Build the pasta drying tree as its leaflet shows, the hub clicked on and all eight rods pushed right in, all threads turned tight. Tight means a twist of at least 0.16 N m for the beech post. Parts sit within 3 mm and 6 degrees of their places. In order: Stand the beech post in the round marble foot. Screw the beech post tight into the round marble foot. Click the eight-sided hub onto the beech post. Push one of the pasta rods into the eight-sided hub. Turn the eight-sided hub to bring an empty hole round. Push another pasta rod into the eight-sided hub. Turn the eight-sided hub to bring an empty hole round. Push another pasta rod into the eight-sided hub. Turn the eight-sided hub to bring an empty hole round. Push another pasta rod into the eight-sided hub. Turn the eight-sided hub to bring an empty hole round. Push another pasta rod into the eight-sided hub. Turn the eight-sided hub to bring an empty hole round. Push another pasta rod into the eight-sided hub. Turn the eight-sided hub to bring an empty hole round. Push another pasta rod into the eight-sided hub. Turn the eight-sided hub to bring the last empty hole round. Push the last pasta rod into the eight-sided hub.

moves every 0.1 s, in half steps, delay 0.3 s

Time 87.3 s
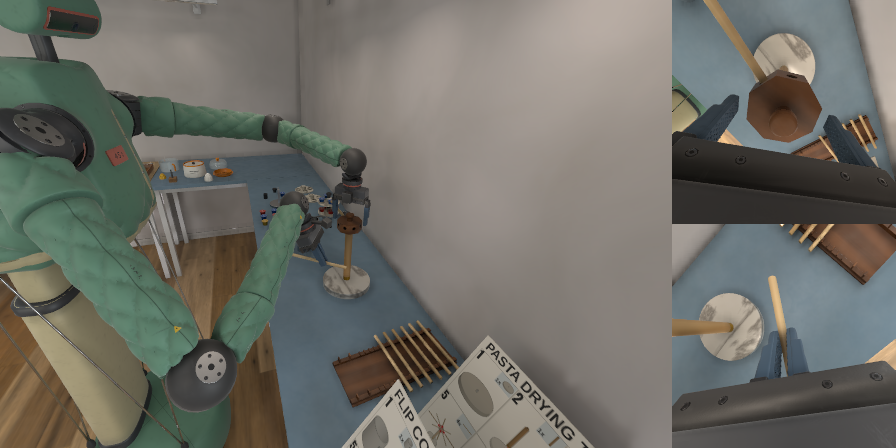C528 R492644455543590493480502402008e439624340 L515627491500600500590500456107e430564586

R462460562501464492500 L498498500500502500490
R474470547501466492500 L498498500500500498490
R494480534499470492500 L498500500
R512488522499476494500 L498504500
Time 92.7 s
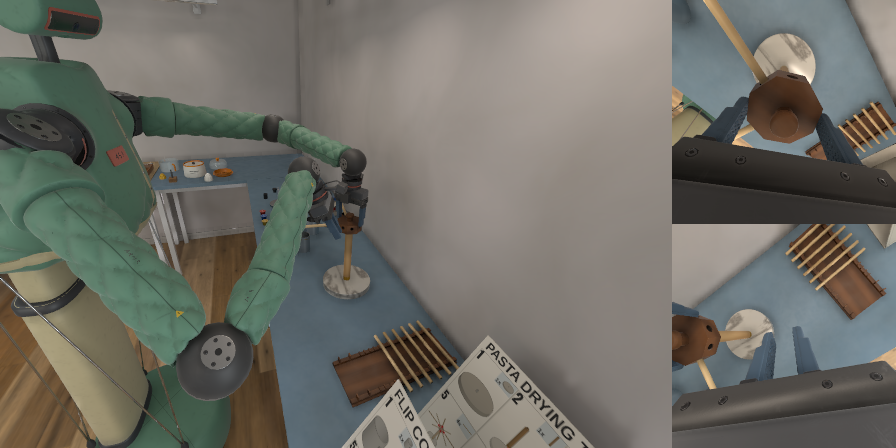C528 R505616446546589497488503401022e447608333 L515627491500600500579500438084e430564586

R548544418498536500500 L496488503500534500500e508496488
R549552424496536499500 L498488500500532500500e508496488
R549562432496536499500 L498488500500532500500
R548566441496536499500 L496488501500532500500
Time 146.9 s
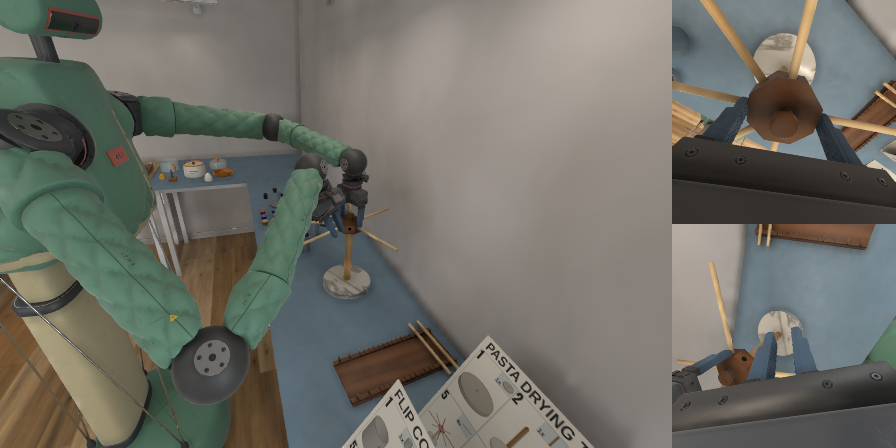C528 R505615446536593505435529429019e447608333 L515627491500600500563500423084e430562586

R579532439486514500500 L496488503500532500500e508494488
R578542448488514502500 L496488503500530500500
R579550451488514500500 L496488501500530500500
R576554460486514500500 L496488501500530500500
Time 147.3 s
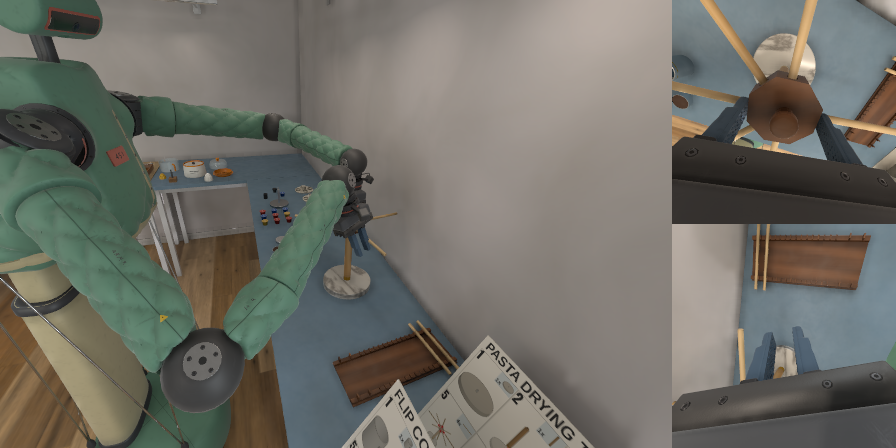C528 R524621430535593491427521435022e446603328 L515627491500600500544500410084e430562586

R573558467486514500500 L496488501500532500500
R574566469486514500500 L496488503500532500500
R574568471488514500500 L496488501500532498500
R570570473488514500500 L496488501500532498500
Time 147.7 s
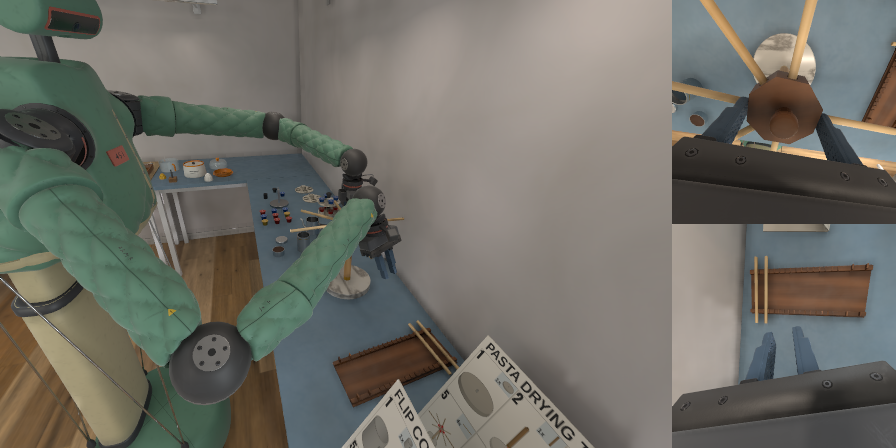C528 R542633420531592478420513441022e448602330 L515627491500600500522500403084e431561586

R569572476486514500500 L496488501500532500500e510496486
R569574478486514500500 L498488502500530500500e510494486
R564578481487514498500 L498488502500532500500e510496486
R558582484487512498500 L496488503500532500500
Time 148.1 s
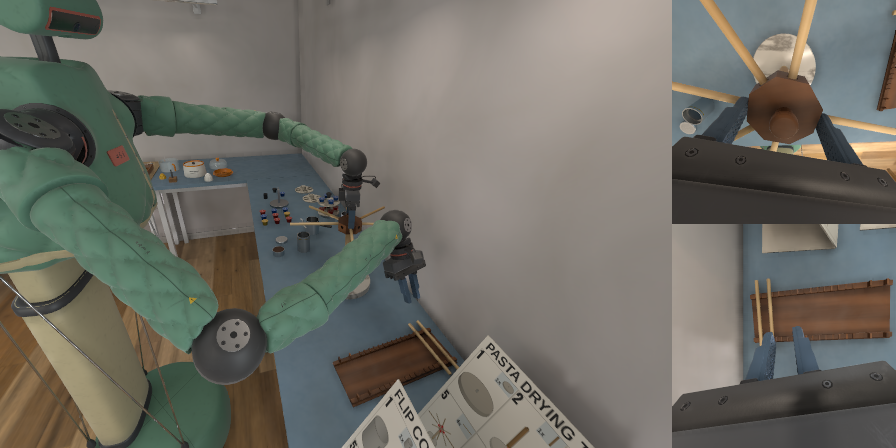C528 R558649412527590466414507450022e452604339 L515627491500600500499500400084e430561586

R547582492488510500500 L496488501500532500500
R534572496490510500500 L496488501500532500500
R514558501 L496488501500528500500
R503542504 L496488501500526500500
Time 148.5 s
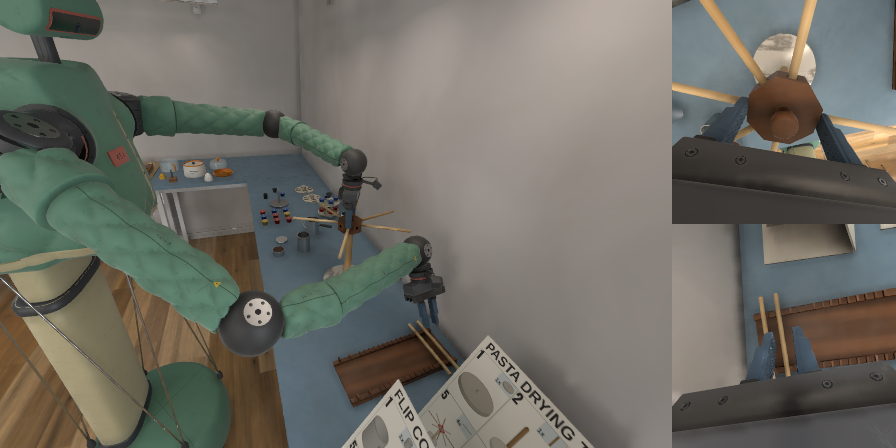C528 R573668407522586455409501459022e458606353 L515627491500600500477500403084e431559586

R496520503 L496488499500518500500
L494488499500512500523
L496488501
hold
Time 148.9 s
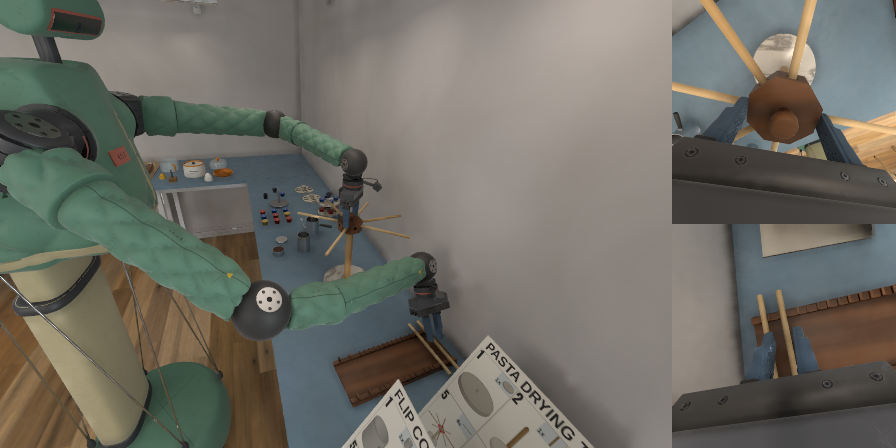C528 R577680406520585451408500462022e459609364 L515627491500600500459500409084e431559586

L497490505
hold
hold
hold
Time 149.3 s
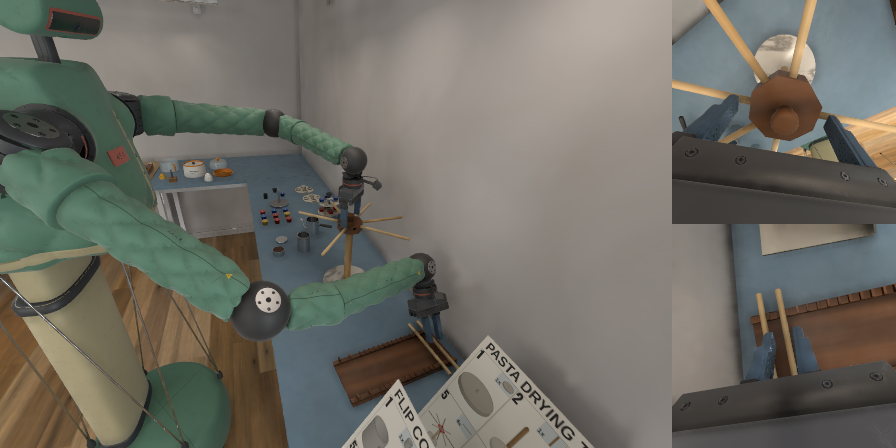C528 R576680407521585451408500462022e459609364 L515625491500600500456500410107e431558586

hold
hold
hold
hold
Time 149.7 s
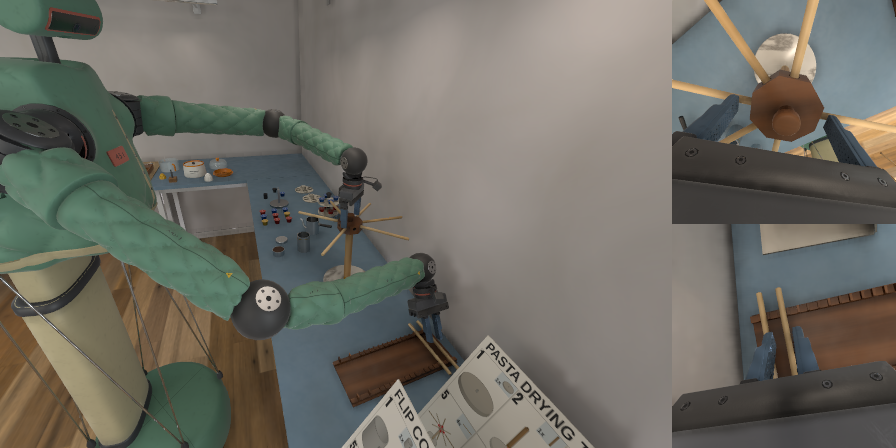C528 R577680407520585451408500462022e459609365 L515626491500600500456500410107e431558586

hold
hold
hold
hold
R496494503
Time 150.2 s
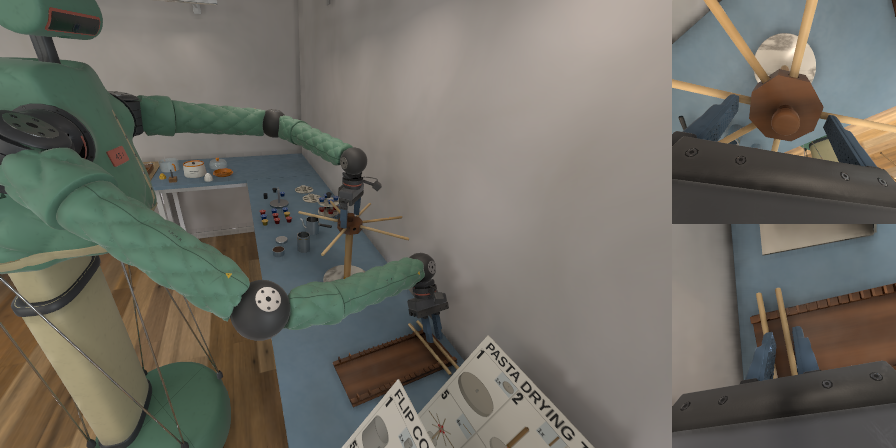C528 R576680407521585451408500462022e459609365 L515626491500600500456500410107e431558586

hold
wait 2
R499514496 L496496503500466500500
R503532491 L496496503500430500500e504514489
R502542489 L498498500500418500500
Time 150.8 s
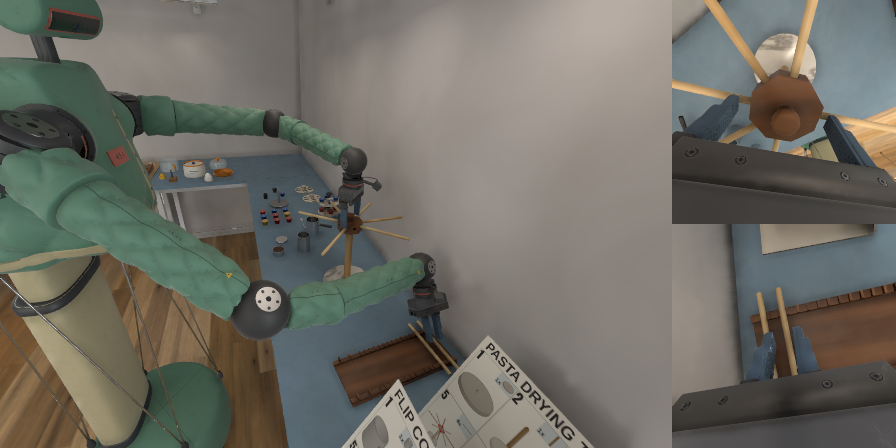C528 R576680407521585451408500462022e459609365 L515626491500600500456500410107e431558586

R501540492 L498496500500420500500e506514487
R497538496498502500500 L496498501500418500500
R498528500498500500477 L496496501500418498500e504516489
R496516503500500500500 L496498503500416498500
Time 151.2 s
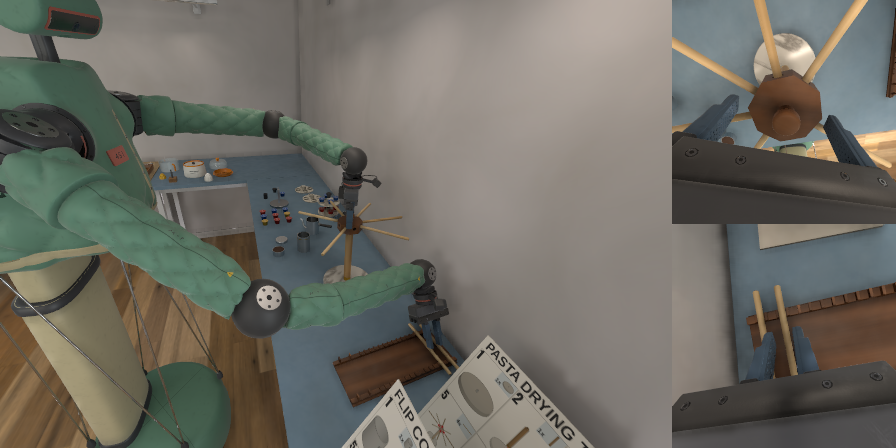C528 R577686405520585451408500462022e459611367 L515626491500600500496500400107e431560586

R496502499 L498496502500416500500e506514487
L496496501500418500500
L496496501500426500500
L496498501500452500500
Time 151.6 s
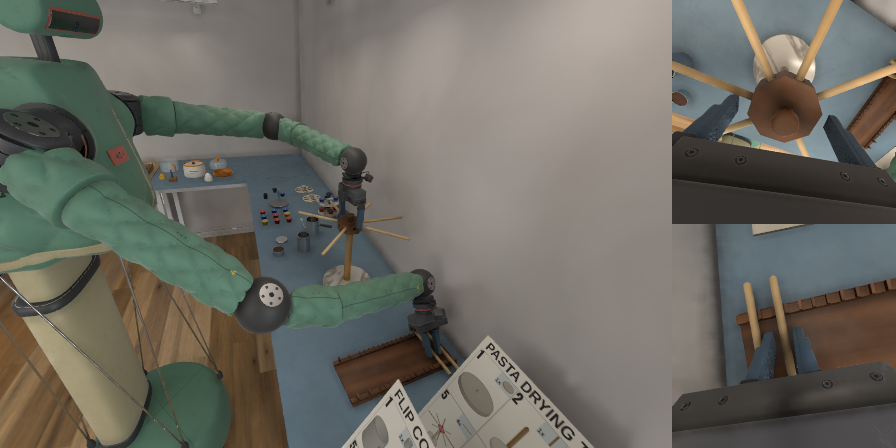C528 R578694405520585450407499462022e459612371 L515626491500600500555500417107e430561586

hold
hold
hold
R496476501
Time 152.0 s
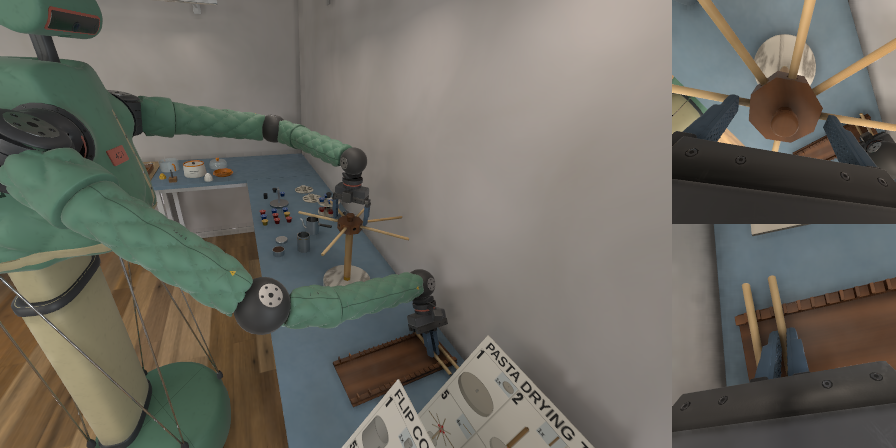C528 R578694404520585451407500462008e459612371 L515626491500600500590500456107e430564586

R494452503500498500500
R483432507502492502500
R468418516502484502500
R455410522503480504500
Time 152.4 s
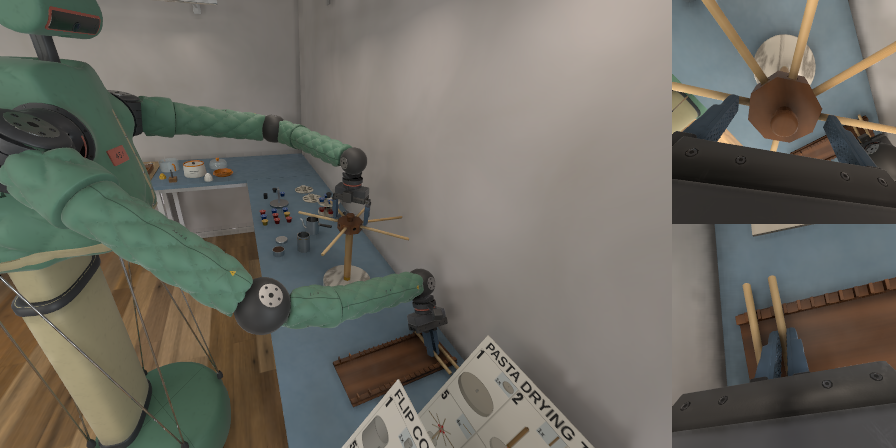C528 R577692405520585451407500462008e459612370 L515626491500600500590500456107e430564586

R444408530505476505500
R441410533505474507500
R439412533505474507500e497478458
R437410534505472505500 Le506504489
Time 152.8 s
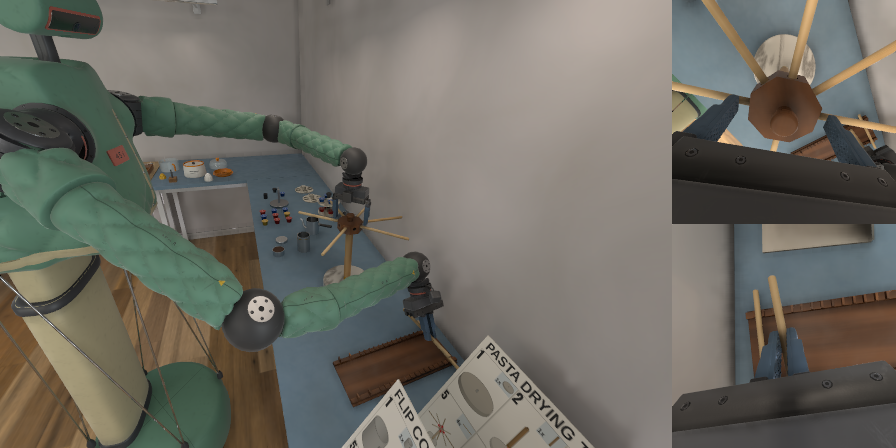C528 R572676408524586454412499452008e457610357 L515626491500600500590500456107e430564586

R435412534505472505500
R433414536505474505500
R433416536503474504500
R431420537502472502500
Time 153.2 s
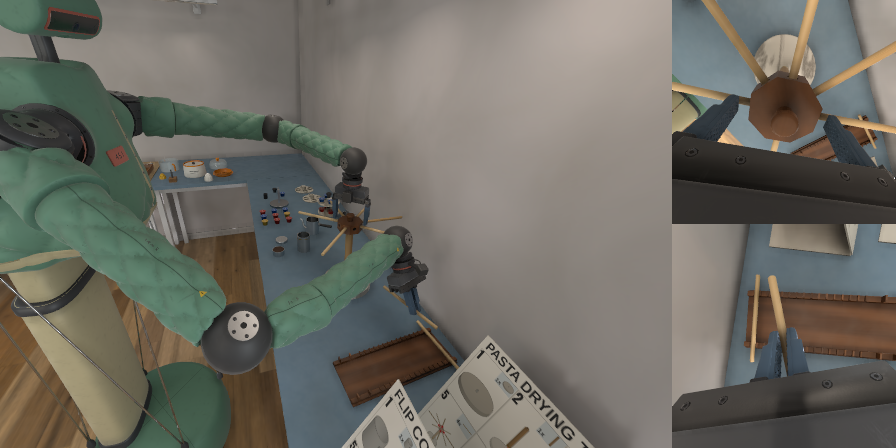C528 R559657414529588463424498435008e454605343 L515626491500600500590500456107e430564586

R428424541502470502500
R424430542503472504500
R419432545503472504500
R417442547502470502500
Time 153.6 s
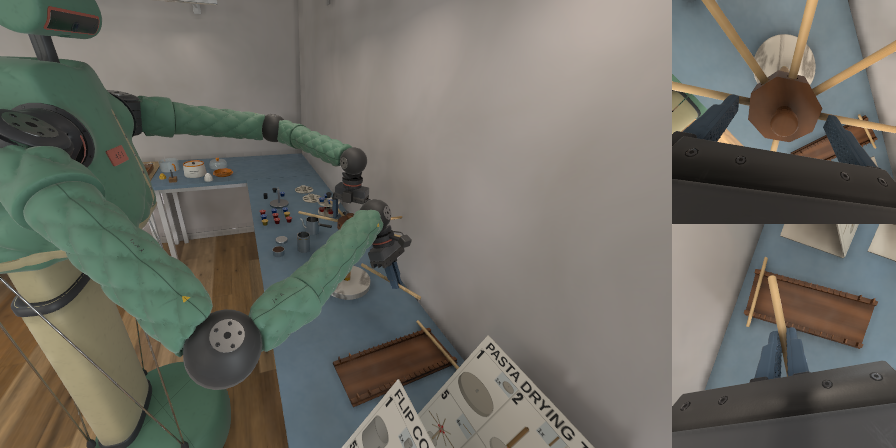C528 R546641421534590471437499423008e452600334 L515626491500600500590500456107e430563586

R412446552502470500500
R410454555502470498500
R409462559502470498500 L498498502
R409470561502470498500 L498502500
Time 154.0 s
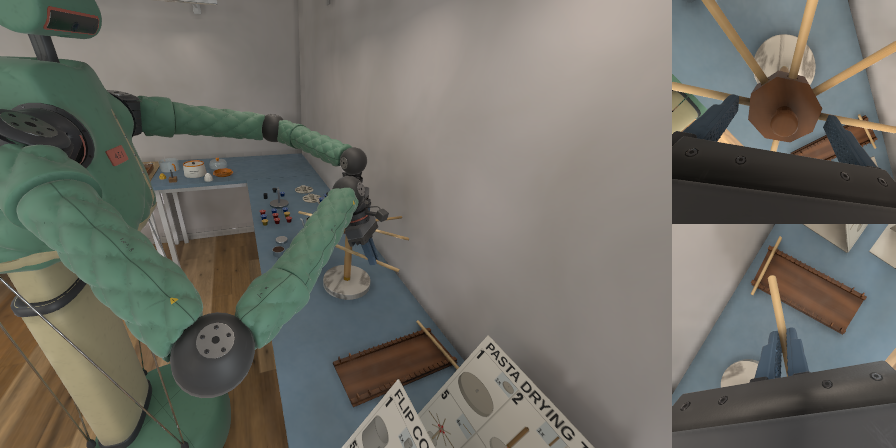C528 R527626431539590482458500409008e450597329 L515626491500600500590500456107e430563586

R408476565502470498500 L498506498498498498460
R411486569502470498500 L498504498498498498460
R411494573499470496500 L498498500500500500460
R416506574499468494500 L498496502500500500460
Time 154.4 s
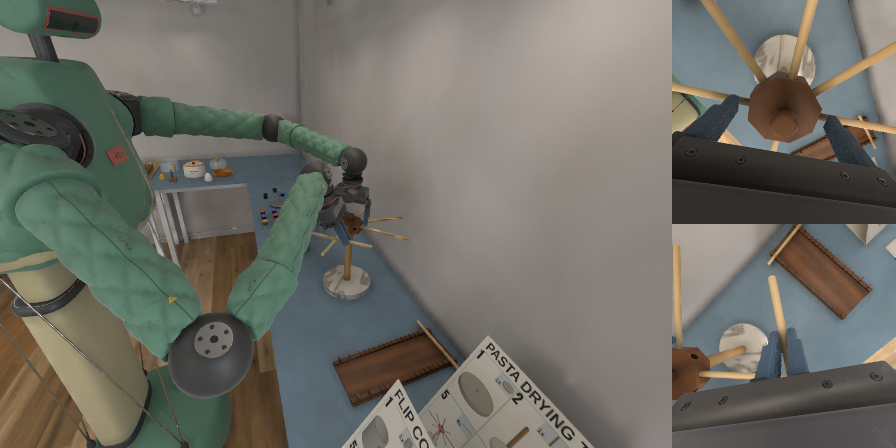C528 R508617443544590493480502402008e451596329 L515626491500600500590500456107e430563586

R422518575499468492500 L498496502500500500490
R432536577501466492500 L498496500502500500490
R447550579501466492500 L498496500500500500490
R478550571499472492500 L498500500
